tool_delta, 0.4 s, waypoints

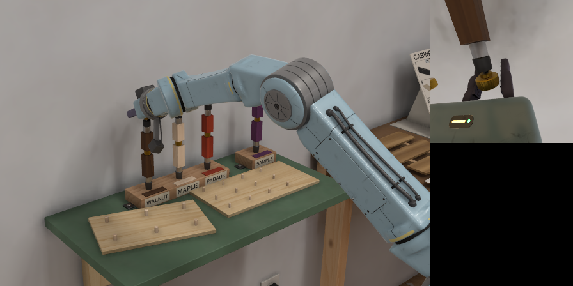R -180 503 1371, -56 47 68, -77 1 -64, 29. Base. Camera 1598, 0 39 92, 100 -1 0

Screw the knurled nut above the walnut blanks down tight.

R512501464500500500500 B500500499
